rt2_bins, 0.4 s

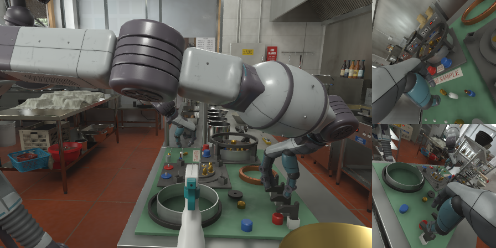R 854 -188 128, -1 2 -100, -38 92 2, 45, tips 21 25 154, 30 91 155, 6 91 155. L 635 410 74, -5 29 -96, -97 -24 -2, 15, tips 21 -32 153, 23 -82 155, 8 -54 92. Camera 530 -848 466, 8 97 -22, 100 -9 1

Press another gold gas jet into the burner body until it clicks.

0 128 128 128 128 128 128 158 128 128 128 128 128 128 128 128 128 129 126 127 172 139 57 222 128 128 128 128 127 128 128 128 128
